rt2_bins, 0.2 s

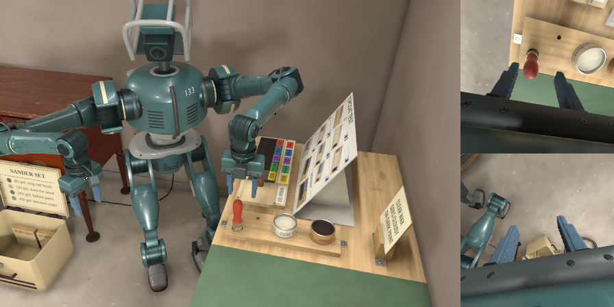R 369 -322 113, -1 -1 -100, 62 -79 0, 60. L 514 98 155, -1 1 -100, 56 83 0, 56. Base. Camera 1275 -233 845, -77 30 -56, 36 93 1

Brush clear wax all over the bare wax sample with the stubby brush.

0 128 128 128 128 128 128 115 133 123 128 128 128 128 124 128 128 128
